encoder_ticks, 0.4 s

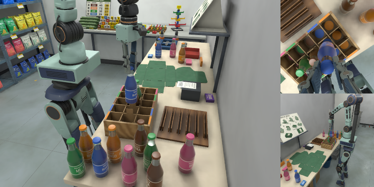R joints 16 4 -1 122 0 54 2, 375 -111 315, 0 0 -100, -34 -94 0, 26. Torso joints 443. Base. Camera 617 -853 655, -22 83 -52, 97 26 0
2235,2096,2033,3437,2047,2660,2074,26,443,0,0,2048

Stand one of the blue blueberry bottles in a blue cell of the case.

2235,2145,2031,3478,2049,2572,2071,14,443,0,0,2048
